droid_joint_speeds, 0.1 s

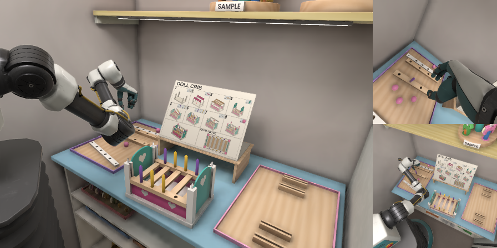R joints 23 38 101 9 -101 55, 476 -500 207, -1 4 -100, 52 -86 -4, 36, tips 15 21 125, 24 72 125, 6 72 125, -9 40 66, -21 39 59. Torso joints 351. Base. Camera -629 -256 601, 81 -43 -40, -45 -89 3

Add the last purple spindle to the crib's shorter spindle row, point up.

[-0.02, 0.02, 0.02, 0.02, 0.00, 0.02, 0.62, 0.000, 0.000, 0.000, 0.000, 0.000, 0.000, 0.000, 0.000, 0.000, 0.000, 0.000, 0.000, 0.000, 0.000, 0.000, 0.000, 0.013, -0.012, 0.04]
